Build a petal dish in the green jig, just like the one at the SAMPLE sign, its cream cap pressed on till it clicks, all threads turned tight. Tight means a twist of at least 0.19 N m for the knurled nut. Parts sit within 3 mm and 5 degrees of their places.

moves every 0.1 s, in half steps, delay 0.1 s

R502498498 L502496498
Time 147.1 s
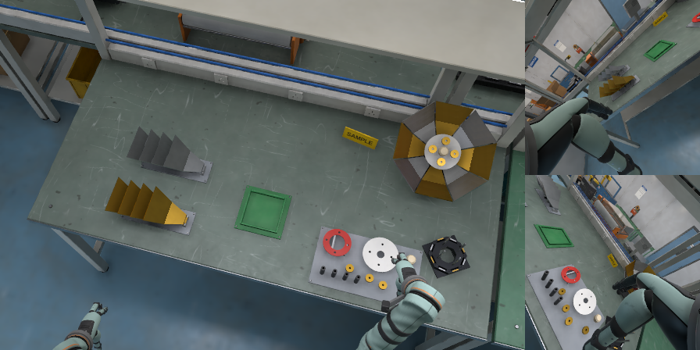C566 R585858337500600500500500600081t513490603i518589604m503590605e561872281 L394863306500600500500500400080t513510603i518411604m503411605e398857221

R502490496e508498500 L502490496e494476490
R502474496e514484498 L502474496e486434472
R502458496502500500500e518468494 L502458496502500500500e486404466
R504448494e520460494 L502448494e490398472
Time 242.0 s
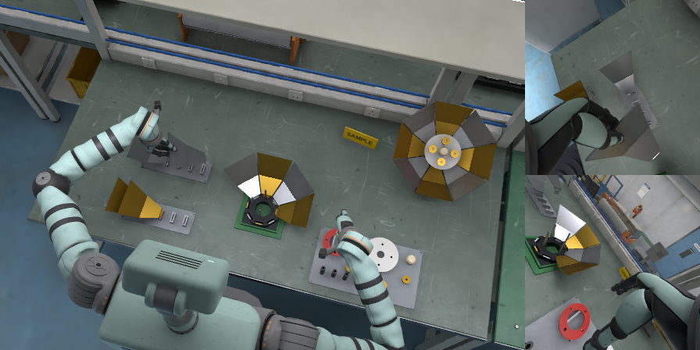C566 R552879375500600500501500600081t513490603i517585606m503588605e577860286 L430873437566574511573433511000t513466605i519454605m505455605e362826388

L587484433500446500500
L589492433500444500500e570532525
L591496433498444500500e582524527
L591496433498442500500e588502529
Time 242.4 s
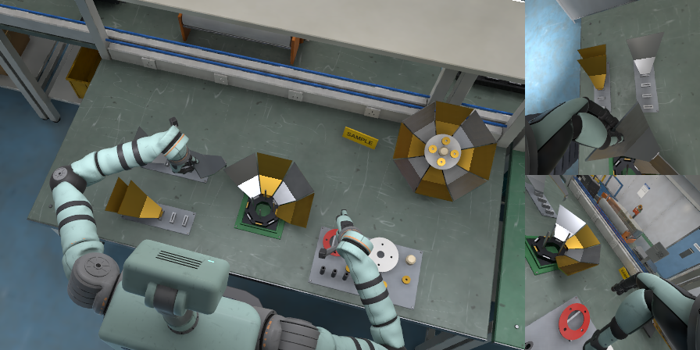C566 R552879375500600500501500600081t513490603i517585606m503588605e577860286 L449870424556574536563433539000t513466605i519454605m505455605e373830393

L591496433498442500500e594488527
L591498431498442500500e602482521
L589496433498440500500t500491496i500504498e608478513
L589496435498440500500e612484502
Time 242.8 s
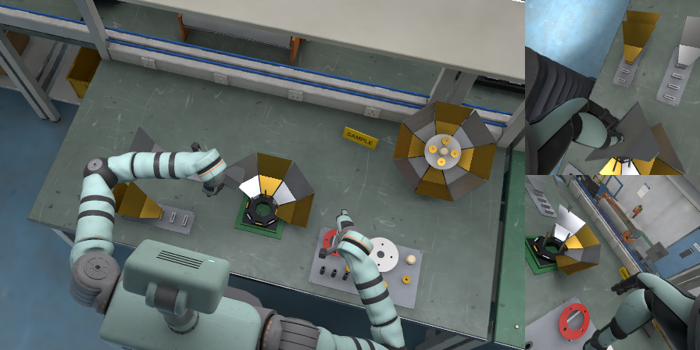C566 R552879375500600500501500600081t513490603i517585606m503588605e577860286 L469870410535575556540434563000t513466605i519454605m505455605e395829398

L591498435500442498500e616490492
L589498437500442498500e612488484
L589496437498442498500e610486475
L589496437498442498500e606480465
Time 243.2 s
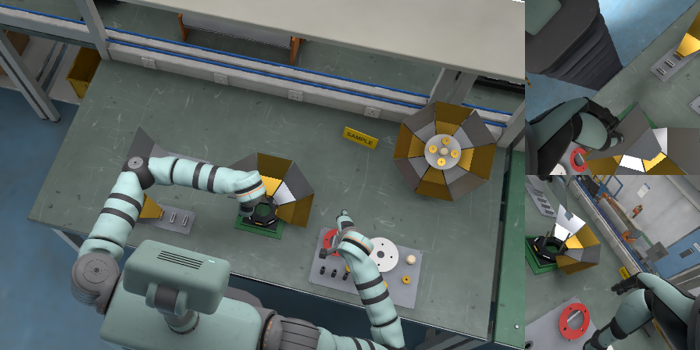C566 R553879375500600500501500600081t513490603i517585606m503588605e577860286 L489870396506575566508434575000t512466604i520455605m505455605e421825397

L589496439500442498500e603476455
L581502443500446496500e593478451
L571510451498452496500e577488449
L550526469498466496500e555498459
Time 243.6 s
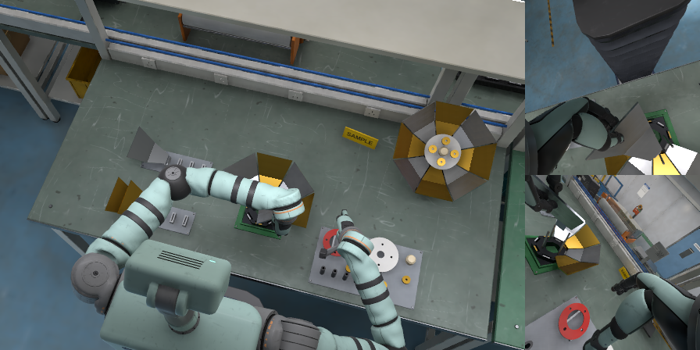C566 R553879375500600500501500600081t513490603i517585606m503588605e577860286 L508870382477575562475434571000t512466604i520455605m505455605e444820387

L528542484500480496500e532506474
L508556498500490496500e516514486
L496564506e504516494
L494562506e504520492
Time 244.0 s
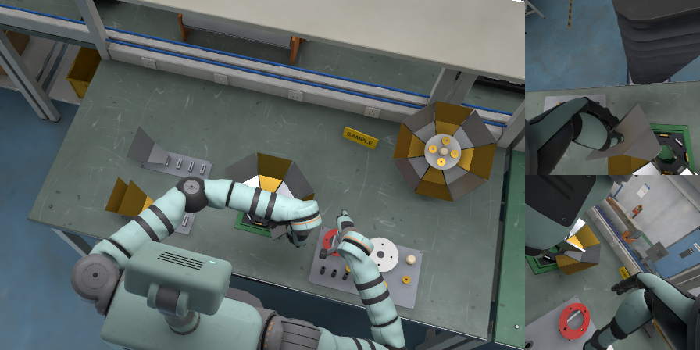C566 R553879375500600500501500600081t513490603i517585606m503588605e577860287 L516880378466576556462435565000t512466604i520455605m505455605e453821380

L494556504
L496540500
L496524500
L496508500
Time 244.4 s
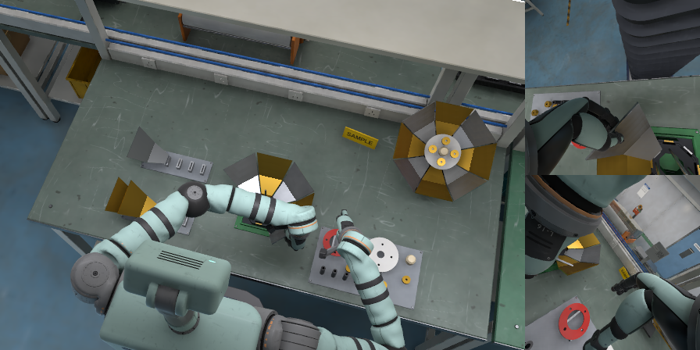C566 R553879375500600500501500600081t513490603i517585606m503588605e577860286 L515893379467576556461435566000t512466604i520455605m505455605e453826379

hold
hold
hold
hold
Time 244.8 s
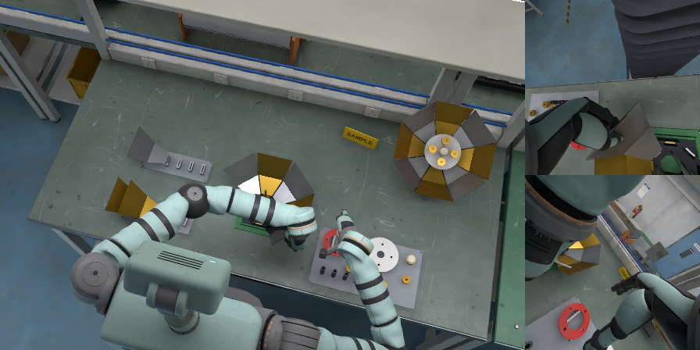C566 R553879375500600500501500600081t513490603i517585606m503588605e577860286 L515894379467576556461435566000t512466604i520455605m505455605e453827379

hold
L496498498
hold
L496496500
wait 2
L496500498504500502500
L496504500508502502500
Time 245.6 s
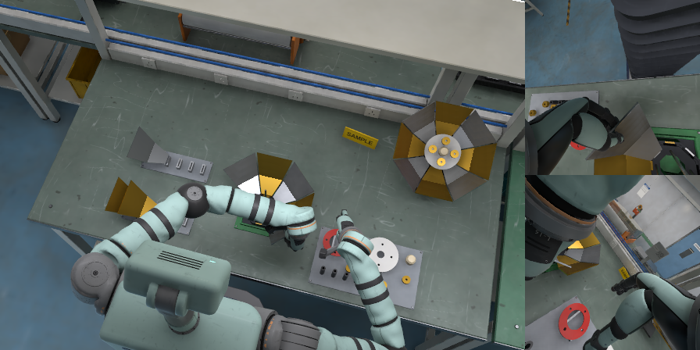C566 R553879375500600500501500600081t513490603i517585606m503588605e577860286 L515894379467576556461435566000t512466604i520455605m505455605e452827379

L496506500508504500500
L494506498506502500500
L494506498504500500500
L496504500
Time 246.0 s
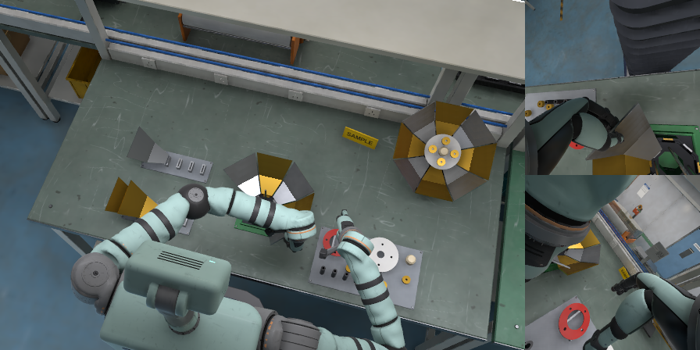C566 R553879375500600500501500600081t513490603i517585606m503588605e577860286 L514896379468573560463432563000t512466604i520455605m505455605e453827378

L498504500
L498504498
L498502496
L498502494
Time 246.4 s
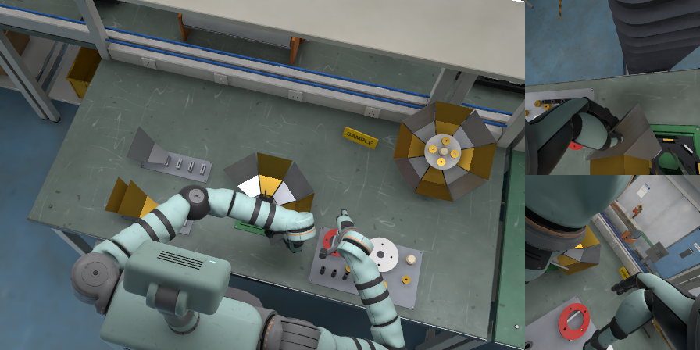C566 R553879375500600500501500600081t513490603i517585606m503588605e577860286 L514898379468573561463431562000t512466604i520455605m505455605e453828378

L500502496
L500502498
L498504500
L494504502
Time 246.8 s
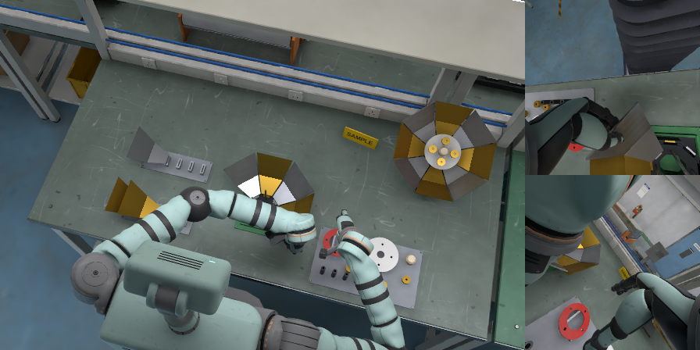C566 R553879375500600500501500600081t513490603i517585606m503588605e577860286 L515899379468573561463431562000t512466604i520455605m505455605e454829377

Lt500490497i499503499m500503499
hold
hold
L498500498
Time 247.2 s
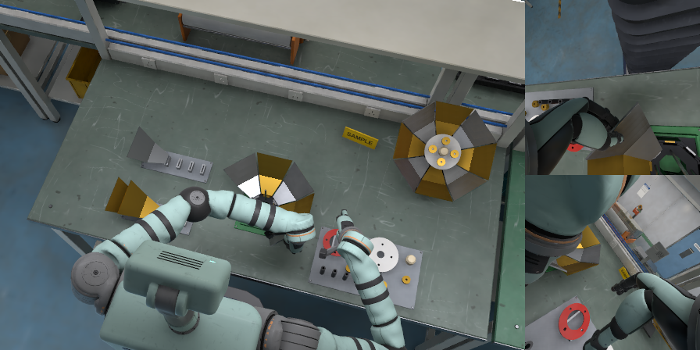C566 R553879375500600500501500600081t513490603i517585606m503588605e577860286 L514900380468573561463431562000t512466604i520455605m505455605e453829377

L498506498
L496508500
L496506500
hold
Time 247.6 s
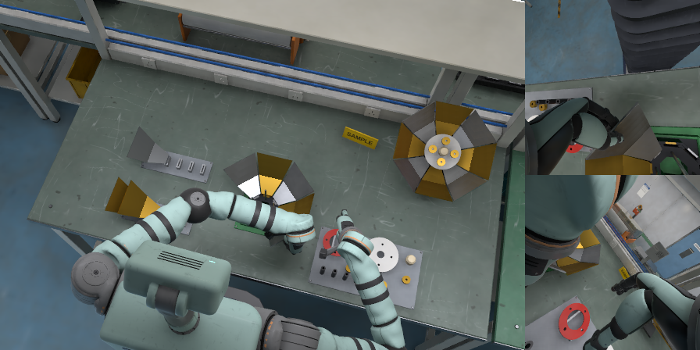C566 R553879375500600500501500600081t513490603i517585606m503588605e577860286 L514901380468573561463431562000t512466605i520455605m505455605e453830377

L498500498
L498498498
hold
Lt500493498i499503499m500503499
Lt500498500i500501500m500501500
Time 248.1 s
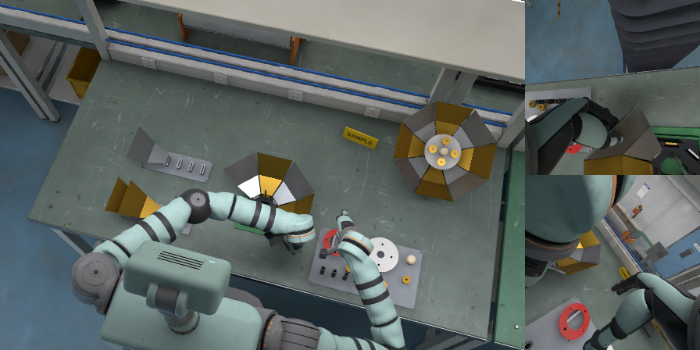C566 R553879375500600500501500600081t513490603i517585606m503588605e577860286 L514902380468573561463431562000t512466605i520455605m505455605e453831377

Lt500501500i500499500m500499500
Lt500501500i500498500
Lt500501500i500498500m500498500
Lt500502500i500497500m500497500
Lt500506499i500494500m500494500
Lt500507499m500494500
hold
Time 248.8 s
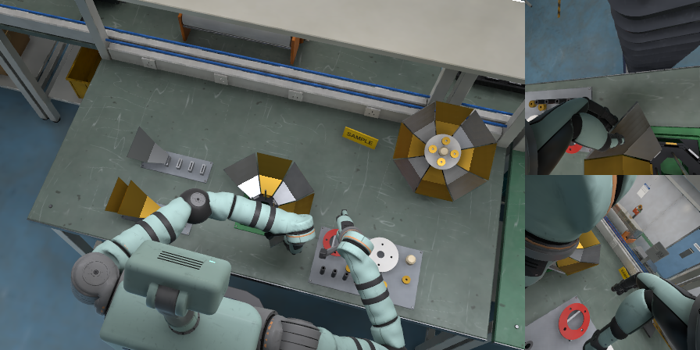C566 R553879375500600500501500600081t513490603i517585606m503588605e577860286 L514902380468573561463431562006t512470605i520451605m505451605e453831377

hold
L498496498
L500492494t501500500
L502484488
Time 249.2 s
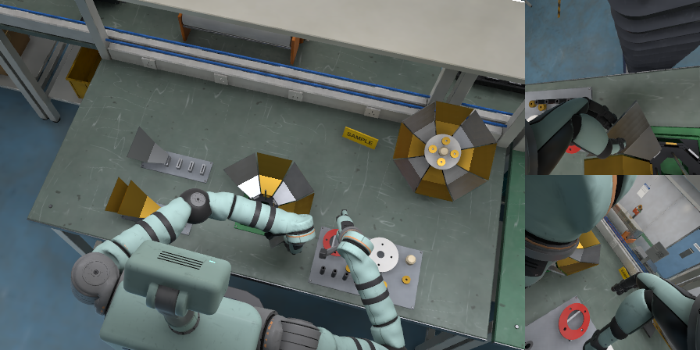C566 R553879375500600500501500600081t513490603i517585606m503588605e577860286 L514902380468573561463431562015t512475604i520447605m505446605e454831377

L506476480
L510470476
L508474480
L504482486
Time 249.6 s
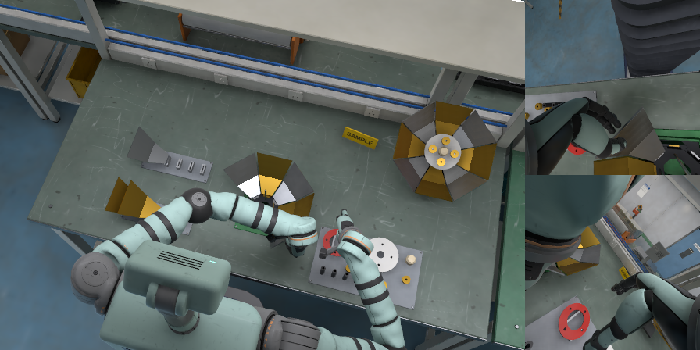C566 R553879375500600500501500600081t513490603i517585606m503588605e577860286 L516898376468573561463431562015t513475604i520447605m505446605e455828376

L500488492
hold
hold
hold
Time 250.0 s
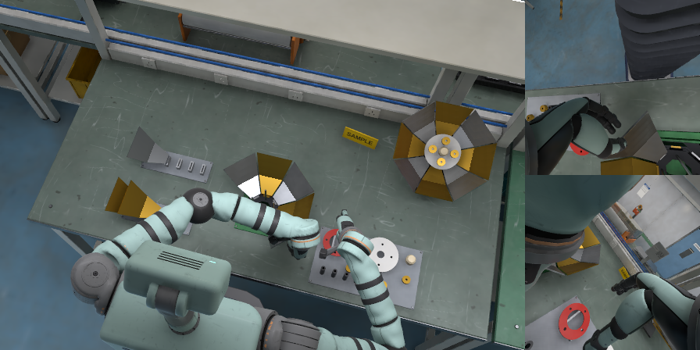C566 R553879375500600500501500600081t513490603i517585606m503588605e577860287 L517895374468573561463431562015t513475604i520447605m505446605e456827375

L488484502498504500500t500499500m500501499
L474468504498508500500t500494499i500502500m500503499
L454458511498516498500t500499500i500499500m500501500
L432454517494526498500t500496499i500502500m500502500
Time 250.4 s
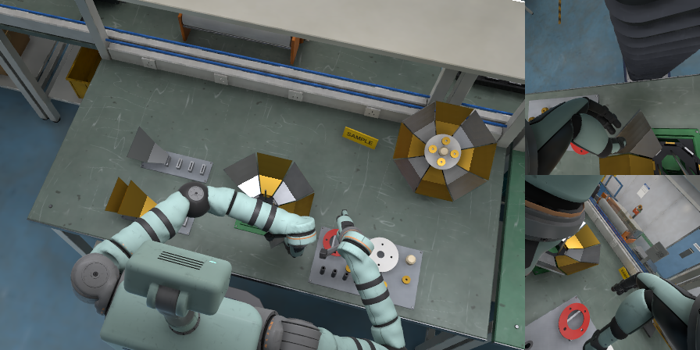C566 R553879375500600500501500600081t513490603i517585606m503588605e577860286 L513891375471573562466432565012t513472604i520448605m505448605e453825379

L410468523492538498500t500503501i500499501m500499501
L396486527490548498500
L392494529488550500500i500499500
L392496529490552502500
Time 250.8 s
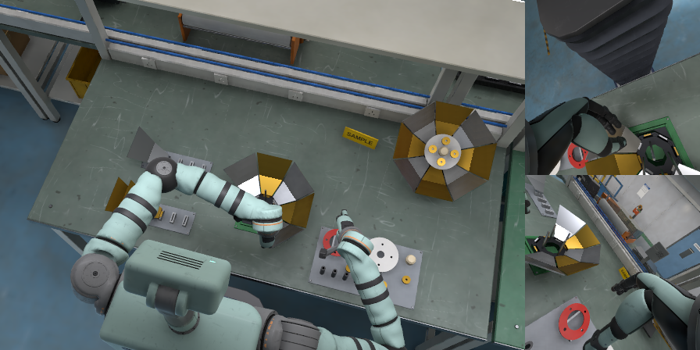C566 R552879375500600500501500600081t513490603i517585606m503588605e577860286 L494886381493578563487437576014t513474604i520447606m505448605e434819393

L390496529490554504500
L390496529488554504500
L392496529488552506500
L392498531490552506500
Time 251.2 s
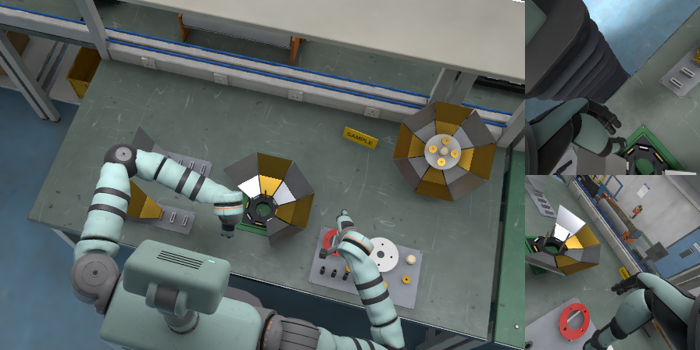C566 R553879375500600500501500600081t513490603i517585606m503588605e577860286 L472885388517582554520443580014t513474605i520447605m505447606e409814400

L392498531490554506500
L392496531490554508500
L392496531492552510500
L394496531492552510500
